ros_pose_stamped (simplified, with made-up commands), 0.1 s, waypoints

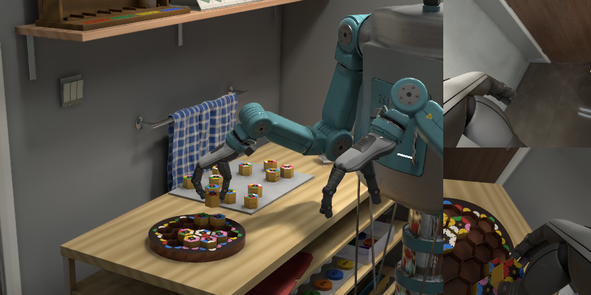R 437 -318 103, 0 -1 -100, 79 -61 0, 32, tips 15 23 124, 21 69 126, 4 70 125. L 413 216 258, 0 0 -100, -100 0 0, 96, tips 15 12 123, 21 -106 124, 4 -106 125. Base. Camera 1230 1255 767, -44 -85 -29, -89 46 0
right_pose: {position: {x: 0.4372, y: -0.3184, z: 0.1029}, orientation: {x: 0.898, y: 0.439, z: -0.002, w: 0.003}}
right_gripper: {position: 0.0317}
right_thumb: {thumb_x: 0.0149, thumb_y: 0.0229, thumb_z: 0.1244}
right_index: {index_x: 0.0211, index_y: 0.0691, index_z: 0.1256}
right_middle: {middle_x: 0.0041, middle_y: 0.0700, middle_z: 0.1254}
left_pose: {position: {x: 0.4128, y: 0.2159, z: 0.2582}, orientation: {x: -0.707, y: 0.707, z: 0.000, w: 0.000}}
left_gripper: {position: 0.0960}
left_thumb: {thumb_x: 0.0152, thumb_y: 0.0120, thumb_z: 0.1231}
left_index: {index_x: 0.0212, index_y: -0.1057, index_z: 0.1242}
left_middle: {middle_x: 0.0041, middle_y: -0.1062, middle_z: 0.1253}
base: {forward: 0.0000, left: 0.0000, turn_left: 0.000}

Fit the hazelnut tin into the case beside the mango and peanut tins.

right_pose: {position: {x: 0.4539, y: -0.3029, z: 0.0935}, orientation: {x: 0.901, y: 0.433, z: 0.000, w: 0.002}}
right_gripper: {position: 0.0179}
right_thumb: {thumb_x: 0.0168, thumb_y: 0.0438, thumb_z: 0.1187}
right_index: {index_x: 0.0204, index_y: 0.0542, index_z: 0.1216}
right_middle: {middle_x: 0.0043, middle_y: 0.0632, middle_z: 0.1234}
left_pose: {position: {x: 0.4126, y: 0.2158, z: 0.2582}, orientation: {x: -0.707, y: 0.707, z: 0.000, w: 0.000}}
base: {forward: 0.0001, left: -0.0001, turn_left: 0.000}
